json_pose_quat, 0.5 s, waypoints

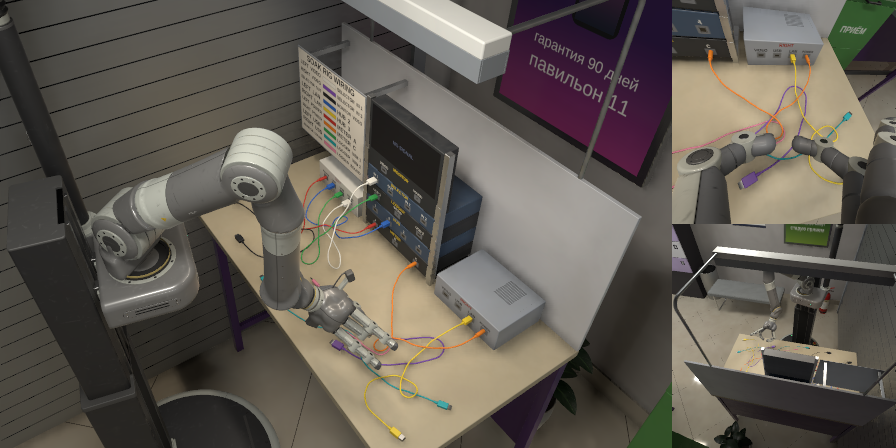R 531 -156 139, 71 -6 -70, 4 -99 12, 18, tips 0 -22 158, 30 122 159, 0 20 160, -30 125 157. Camera 146 -994 1338, 25 68 -69, 94 -35 0
{"arm": {"position": [0.531, -0.156, 0.139], "rotation": [0.050, 0.921, 0.041, 0.385], "gripper": 0.018, "thumb": [0.000, -0.022, 0.158], "index": [0.030, 0.122, 0.159], "middle": [0.000, 0.020, 0.160], "ring": [-0.030, 0.125, 0.157]}}

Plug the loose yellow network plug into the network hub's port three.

{"arm": {"position": [0.525, -0.254, 0.120], "rotation": [0.165, 0.892, -0.230, 0.353], "index": [0.030, 0.125, 0.157]}}
